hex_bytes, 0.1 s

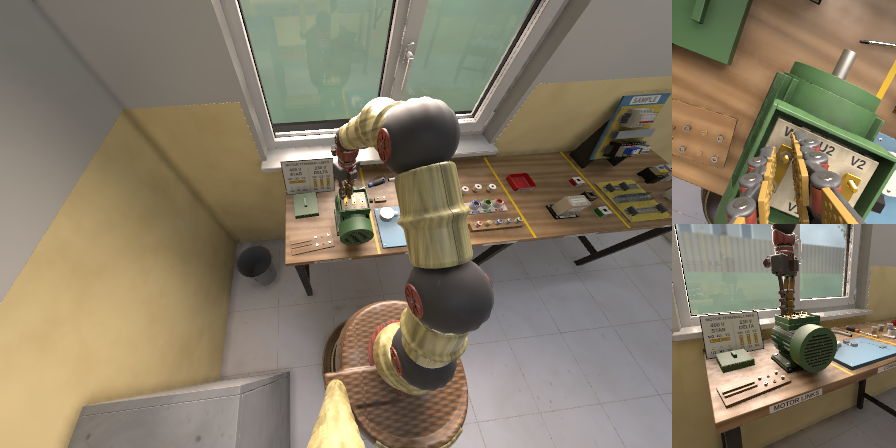R 40 743 593, 0 100 0, 83 0 55, 14. Camera 950, 0 86 51, 100 0 0

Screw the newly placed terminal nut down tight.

7FF7FB7FA810812530E45
